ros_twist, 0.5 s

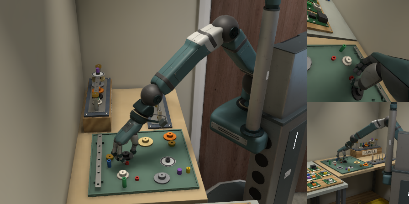R 139 626 838, 0 0 -100, 15 99 0, 19, tips 15 30 124, 24 63 125, 7 64 125. Base. Camera -689 1231 1641, 65 -57 -49, -66 -75 0

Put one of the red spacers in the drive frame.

twist: {linear: {x: -0.001, y: 0.001, z: -0.032}, angular: {x: 0.00, y: -0.01, z: -0.01}}
gripper: {position: 0.019}
thumb: {thumb_x: 0.000, thumb_y: 0.000, thumb_z: 0.000}
index: {index_x: 0.000, index_y: 0.000, index_z: 0.000}
middle: {middle_x: 0.000, middle_y: 0.000, middle_z: 0.000}
cmd_vel: {linear: {x: 0.000, y: 0.000}, angular: {z: 0.000}}
